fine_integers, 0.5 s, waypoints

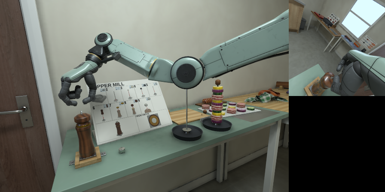R 813 134 212, 4 6 -100, 39 92 7, 7, tips 22 38 128, 24 75 131, 8 53 90, -13 49 79. Base. Camera 404 488 325, 40 -90 -19, -92 -39 -6
81342,13440,21179,6185,30498,1006,709,2229,3778,12848,2382,7529,13066,820,5266,8978,-1338,4850,7945,0,0,0

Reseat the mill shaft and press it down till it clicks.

81158,13362,21779,10830,28485,2845,714,2211,3687,12821,2380,7534,13071,819,5280,8983,-1337,4844,7906,40,0,0
